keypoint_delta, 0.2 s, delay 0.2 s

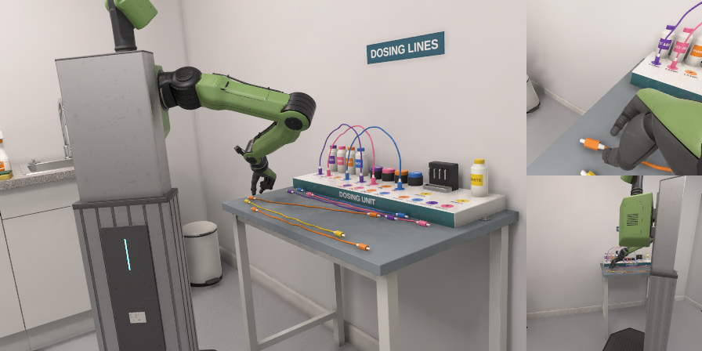R -56 383 1632, -37 89 29, 70 6 72, 11, tips 15 28 124, 15 65 126, 6 43 74, -10 41 66. Base. Camera 1220, -2 19 98, 100 9 0

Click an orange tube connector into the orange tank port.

R494515502490492509495491516t500500500i501500500m500500500r500500500 B500500500
